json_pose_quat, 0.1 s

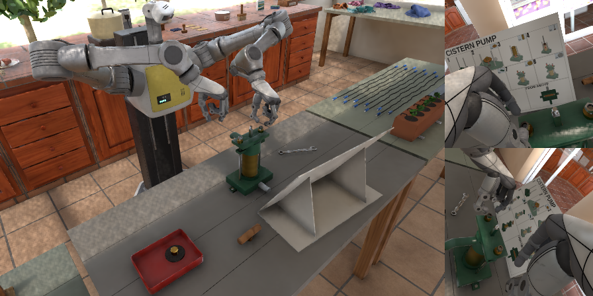R 616 -136 308, 0 0 -100, 72 70 0, 11, tips 15 31 134, 16 70 135, 7 47 80, -11 43 71. L 657 40 234, 4 -26 -97, -99 -16 0, 10, tips 17 -32 122, 18 -70 124, 7 -47 75, -11 -44 67. Base. Camera 1269 -652 765, -63 53 -57, 65 76 -3
{"right": {"position": [0.616, -0.136, 0.308], "rotation": [0.001, -0.388, -0.922, 0.000], "gripper": 0.011, "thumb": [0.015, 0.031, 0.134], "index": [0.016, 0.070, 0.135], "middle": [0.007, 0.047, 0.080], "ring": [-0.011, 0.043, 0.071]}, "left": {"position": [0.657, 0.040, 0.234], "rotation": [0.085, 0.754, -0.643, 0.100], "gripper": 0.010, "thumb": [0.017, -0.032, 0.122], "index": [0.018, -0.070, 0.124], "middle": [0.007, -0.047, 0.075], "ring": [-0.011, -0.044, 0.067]}, "base": [0.000, 0.000, 0.000]}

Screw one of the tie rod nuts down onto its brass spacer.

{"right": {"middle": [0.007, 0.047, 0.081]}, "left": {"position": [0.657, 0.040, 0.242], "rotation": [0.084, 0.753, -0.645, 0.100], "gripper": 0.012, "thumb": [0.017, -0.030, 0.123], "index": [0.018, -0.071, 0.124], "middle": [0.007, -0.047, 0.080], "ring": [-0.011, -0.044, 0.070]}}
